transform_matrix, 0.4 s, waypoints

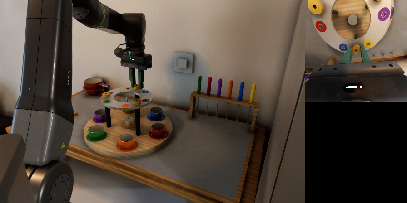R 524 -290 177, 0 0 -100, 71 70 0, 25. Base. Camera -337 -146 511, 88 -21 -42, -23 -97 -1
matrix: -0.703 0.711 0.002 0.524 0.711 0.703 -0.003 -0.290 -0.004 -0.001 -1.000 0.177; gripper: 0.025
base: 0.000 0.000 0.000

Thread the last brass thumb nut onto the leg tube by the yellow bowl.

matrix: -0.352 0.936 0.000 0.524 0.936 0.352 -0.003 -0.289 -0.002 -0.001 -1.000 0.176; gripper: 0.021
